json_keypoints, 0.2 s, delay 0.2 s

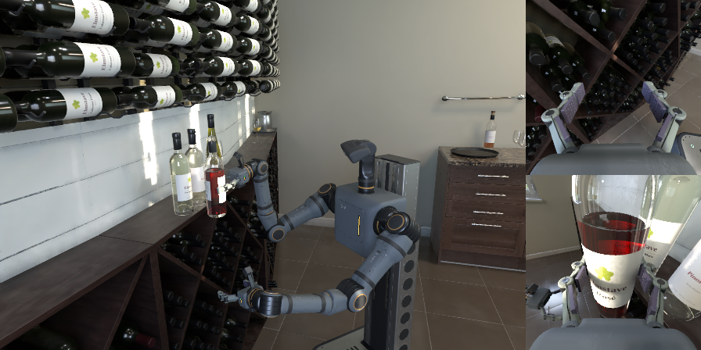R 635 -196 1177, 95 25 -16, 27 -96 6, 72. L 654 -2 849, 17 -95 -26, -98 -18 0, 95. Camera 1025 1054 1568, -42 -87 -26, -90 44 -4
{"right": {"points": [520.8, -226.2, 1196.6, 623.0, -151.6, 1174.5, 647.5, -239.8, 1179.8]}, "left": {"points": [633.7, 112.3, 879.4, 597.9, -12.2, 848.9, 711.0, 8.5, 848.4]}}

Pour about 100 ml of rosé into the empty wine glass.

{"right": {"points": [467.9, -260.7, 1227.1, 590.1, -234.8, 1205.2, 580.9, -316.2, 1211.6]}, "left": {"points": [633.1, 112.5, 879.8, 597.4, -12.0, 849.3, 710.5, 8.8, 848.9]}}
